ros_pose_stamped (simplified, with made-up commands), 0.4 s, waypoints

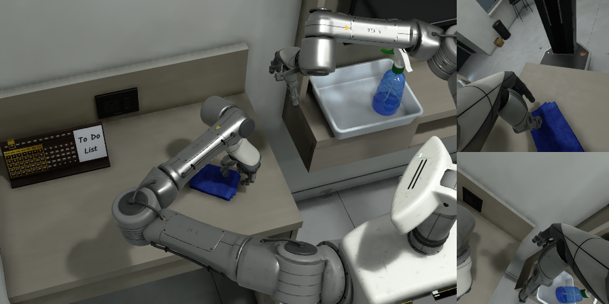R 620 59 305, 0 0 -100, 100 0 0, 104, tips 9 -10 133, 25 112 135, 7 113 135, -11 113 131. L 546 198 58, 14 19 -97, 58 78 23, 21, tips 14 -25 134, 16 -77 135, 7 -47 80, -10 -44 72. Camera -442 616 1613, 55 -22 -80, -31 -95 5
right_pose: {position: {x: 0.6199, y: 0.0585, z: 0.3047}, orientation: {x: -0.707, y: -0.707, z: 0.001, w: 0.000}}
right_gripper: {position: 0.1037}
right_thumb: {thumb_x: 0.0088, thumb_y: -0.0099, thumb_z: 0.1331}
right_index: {index_x: 0.0249, index_y: 0.1122, index_z: 0.1349}
right_middle: {middle_x: 0.0065, middle_y: 0.1127, middle_z: 0.1353}
right_ring: {ring_x: -0.0114, ring_y: 0.1131, ring_z: 0.1313}
left_pose: {position: {x: 0.5455, y: 0.1976, z: 0.0585}, orientation: {x: 0.310, y: 0.944, z: 0.111, w: 0.036}}
left_gripper: {position: 0.0206}
left_thumb: {thumb_x: 0.0144, thumb_y: -0.0250, thumb_z: 0.1338}
left_index: {index_x: 0.0164, index_y: -0.0769, index_z: 0.1355}
left_middle: {middle_x: 0.0066, middle_y: -0.0466, middle_z: 0.0803}
left_ring: {ring_x: -0.0102, ring_y: -0.0439, ring_z: 0.0715}

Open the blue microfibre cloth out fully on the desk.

right_pose: {position: {x: 0.6199, y: 0.0585, z: 0.3048}, orientation: {x: -0.707, y: -0.707, z: 0.001, w: 0.000}}
left_pose: {position: {x: 0.5482, y: 0.1986, z: 0.0199}, orientation: {x: 0.310, y: 0.943, z: 0.111, w: 0.036}}
left_gripper: {position: 0.0204}
left_thumb: {thumb_x: 0.0145, thumb_y: -0.0248, thumb_z: 0.1336}
left_index: {index_x: 0.0166, index_y: -0.0761, index_z: 0.1350}
left_middle: {middle_x: 0.0065, middle_y: -0.0467, middle_z: 0.0804}
left_ring: {ring_x: -0.0102, ring_y: -0.0439, ring_z: 0.0716}
